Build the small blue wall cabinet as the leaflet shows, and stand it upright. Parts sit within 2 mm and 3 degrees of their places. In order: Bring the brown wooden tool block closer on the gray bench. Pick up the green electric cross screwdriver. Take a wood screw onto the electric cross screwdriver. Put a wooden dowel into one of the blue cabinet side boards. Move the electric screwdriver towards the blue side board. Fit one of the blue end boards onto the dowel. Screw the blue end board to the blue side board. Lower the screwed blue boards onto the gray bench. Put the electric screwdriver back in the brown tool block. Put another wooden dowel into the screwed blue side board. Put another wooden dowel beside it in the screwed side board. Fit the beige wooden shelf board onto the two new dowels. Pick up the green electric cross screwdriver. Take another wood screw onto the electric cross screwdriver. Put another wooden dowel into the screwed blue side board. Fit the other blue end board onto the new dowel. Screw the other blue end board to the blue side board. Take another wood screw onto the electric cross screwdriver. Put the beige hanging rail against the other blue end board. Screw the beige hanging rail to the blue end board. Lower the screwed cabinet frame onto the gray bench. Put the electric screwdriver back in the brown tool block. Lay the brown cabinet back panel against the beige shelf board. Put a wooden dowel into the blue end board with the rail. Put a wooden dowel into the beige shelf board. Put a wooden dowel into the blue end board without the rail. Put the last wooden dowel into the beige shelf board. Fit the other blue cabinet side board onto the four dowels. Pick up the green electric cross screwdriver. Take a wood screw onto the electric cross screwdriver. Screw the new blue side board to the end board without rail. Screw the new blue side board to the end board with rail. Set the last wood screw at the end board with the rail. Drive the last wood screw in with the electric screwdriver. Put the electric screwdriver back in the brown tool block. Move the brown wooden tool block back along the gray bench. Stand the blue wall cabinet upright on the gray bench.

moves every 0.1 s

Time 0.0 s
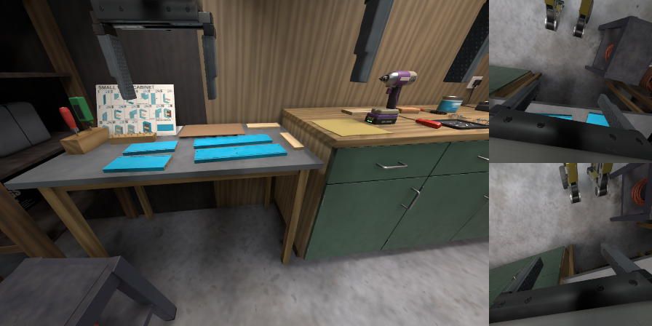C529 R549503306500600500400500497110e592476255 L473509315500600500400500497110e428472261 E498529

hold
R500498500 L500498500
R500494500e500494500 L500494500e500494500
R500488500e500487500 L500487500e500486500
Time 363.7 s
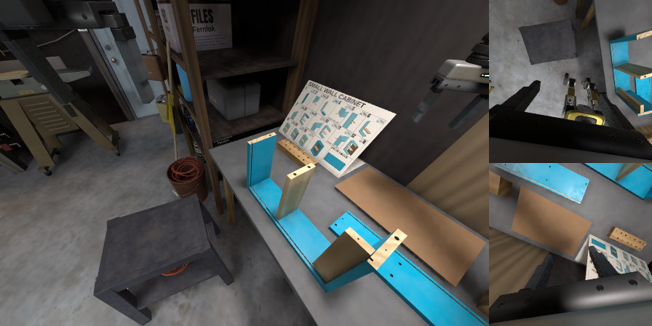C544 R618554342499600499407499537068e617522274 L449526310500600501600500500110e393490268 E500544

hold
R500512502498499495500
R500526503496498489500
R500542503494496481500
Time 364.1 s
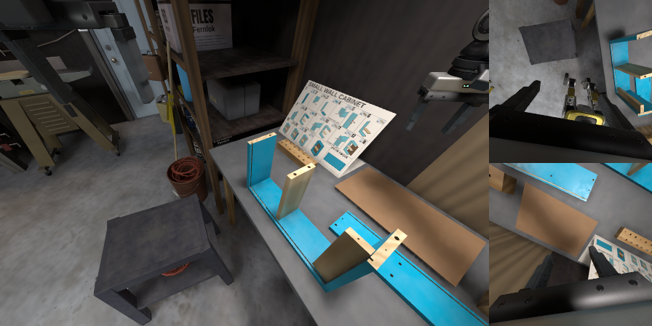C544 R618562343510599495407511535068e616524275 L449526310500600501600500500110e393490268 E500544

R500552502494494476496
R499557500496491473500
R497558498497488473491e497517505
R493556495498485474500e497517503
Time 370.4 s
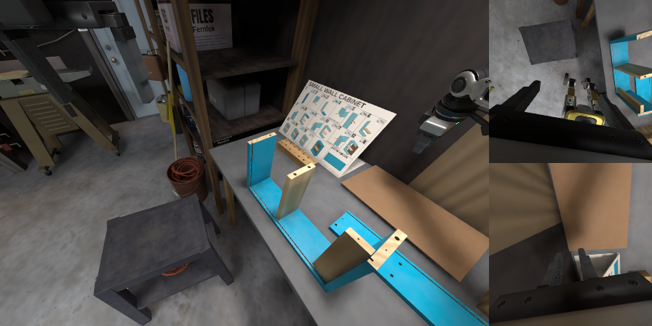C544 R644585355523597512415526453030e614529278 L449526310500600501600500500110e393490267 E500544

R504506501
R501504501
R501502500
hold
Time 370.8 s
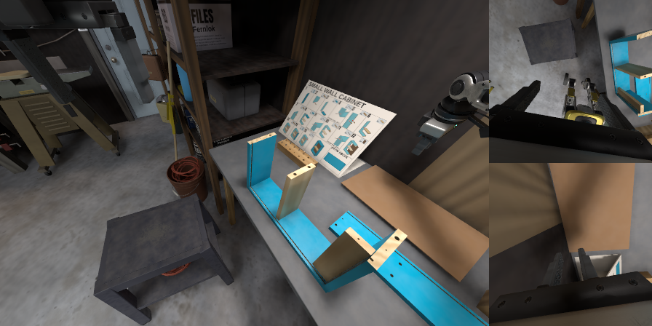C544 R645587356522597511415525453030e613530280 L449526310500600501600500500110e393490267 E500544

hold
hold
R500500500500500500470
hold
hold
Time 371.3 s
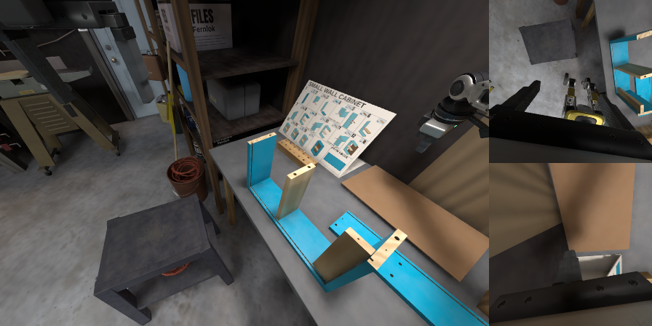C544 R645587356522597512415525453000e613530280 L449526310500600501600500500110e393490267 E500544

hold
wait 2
R499508493497503498510
R496517485493507494513
R488528479490510489500
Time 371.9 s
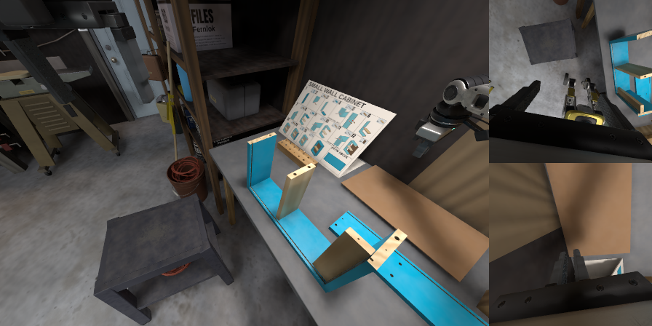C544 R644589353525597508414526455013e614531279 L449526310500600501600500500110e393490267 E500544

R477534477490511485509
R467535481494508483500e498506502
R460532486498503482507e494504508
R456529490503499482500e493507508
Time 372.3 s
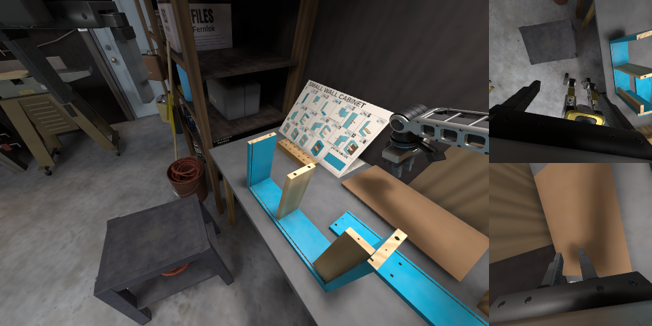C544 R631605344549587494418543462029e613533280 L449526310500600501600500500110e393490267 E500544

R456528492508496482500e493510507
R459528491514492484500
R463528488517490486500
R473527485518489489500
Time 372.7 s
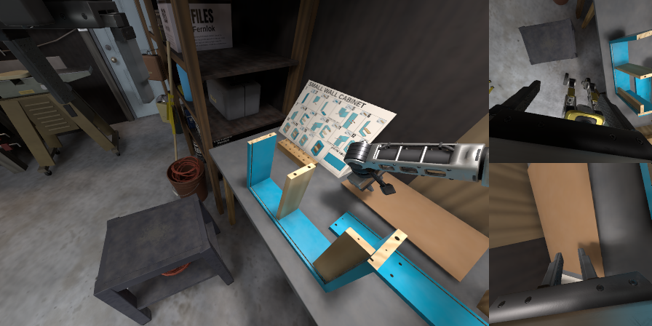C544 R614617340569571514436568465029e611539282 L449526310500600501600500500110e393490267 E500544

R483523485517489492500
R492517487512492496500
R497511490507495498500
R499505495503497499500
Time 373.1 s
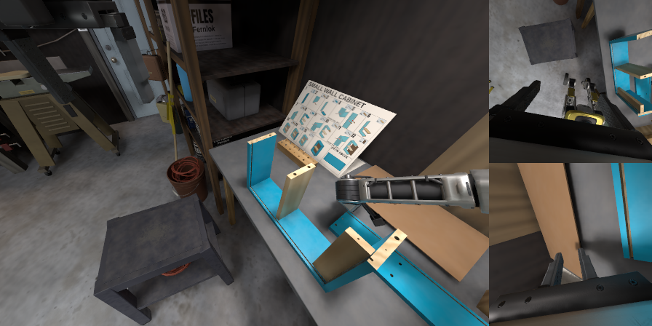C544 R609624335571561535446579471029e612544280 L449526310500600501600500500110e393490267 E500544

hold
hold
hold
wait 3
R502504501
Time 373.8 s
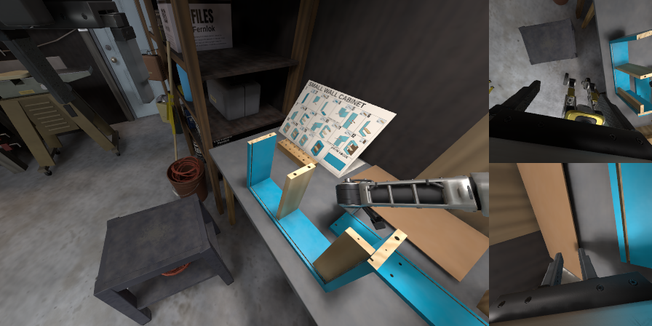C544 R609625334571561536446579471029e612544280 L449526310500600501600500500110e393490267 E500544

R503507501501500500500
R505512502
R506514502
R505512502
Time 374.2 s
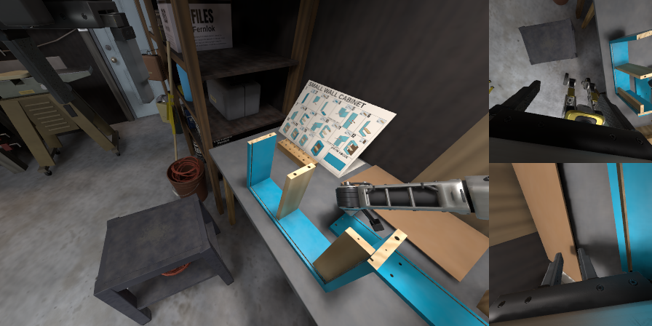C544 R611629335571560537447580472029e611546280 L449526310500600501600500500110e393490267 E500544

R503509502
R502505501
hold
R503503502
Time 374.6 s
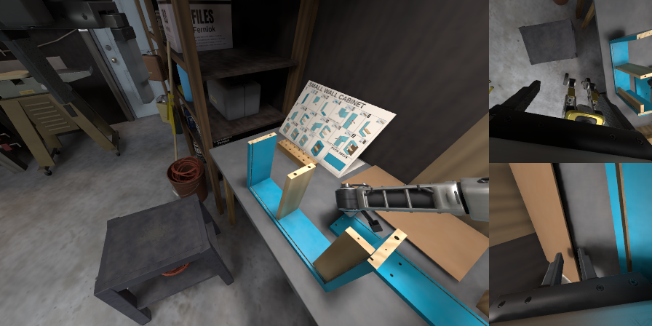C544 R611631335571560537447580472028e611547281 L449526310500600501600500500110e394490268 E500544

R505503503e498498503
R508503505
R511503506
R511503505
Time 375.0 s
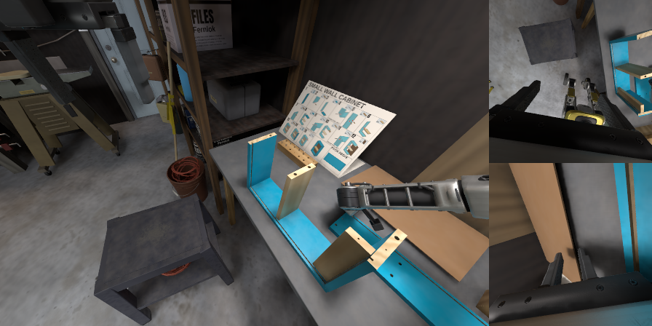C544 R613631337570561537446579472029e611546281 L449526310500600501600500500110e394490268 E500544

R510503504501501499500e502505496
hold
hold
R506498501501500498500
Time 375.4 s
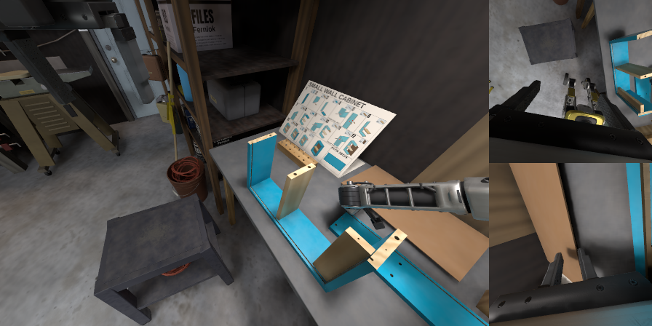C544 R614631337571561537446580472029e611547280 L449526310500600501600500500110e394490268 E500544

R506493501502500496500
R503493501
Re501502498
hold
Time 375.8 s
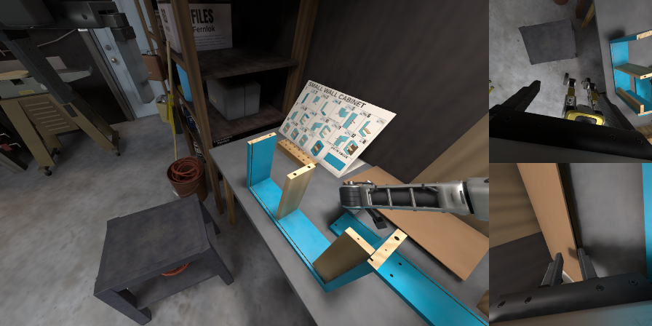C544 R615629337573558538449582474029e612547279 L449526310500600501600500500110e393490267 E500544

hold
hold
R500500500500500500471
hold
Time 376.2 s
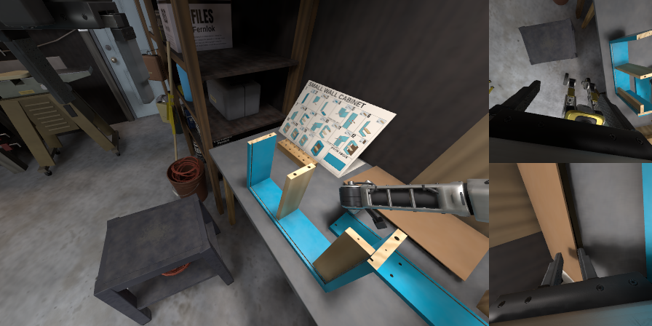C544 R615629337573558538449582474020e612547279 L449526310500600501600500500110e393490267 E500544

hold
hold
R498501499
R494499497500500501500
